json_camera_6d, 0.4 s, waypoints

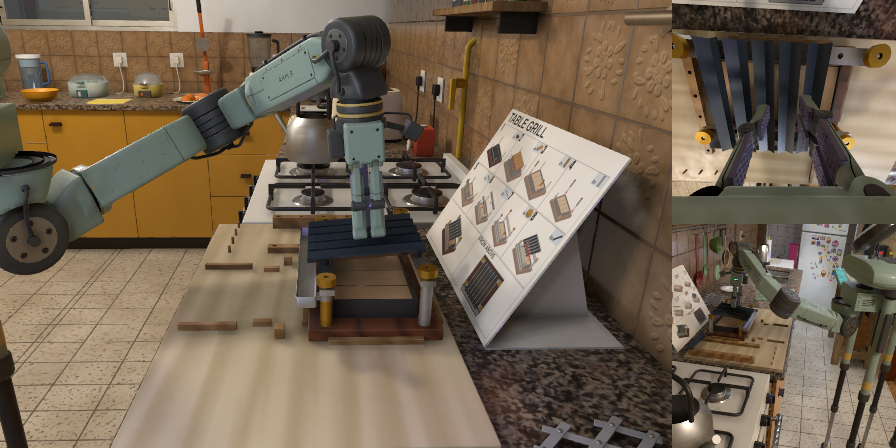R 45 -6 803, 8 94 34, 7 34 -94, 37. Base. Camera 401, 1 -94 -34
{"arm": {"position": [0.045, -0.006, 0.803], "rotation": [0.994, -0.097, 0.044, 0.074, 0.340, -0.938], "gripper": 0.037}, "base": [0.000, 0.000, 0.000]}

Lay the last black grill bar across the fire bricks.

{"arm": {"position": [0.066, -0.046, 0.863], "rotation": [0.871, -0.236, 0.431, 0.487, 0.301, -0.820], "gripper": 0.037}, "base": [0.000, 0.000, 0.000]}
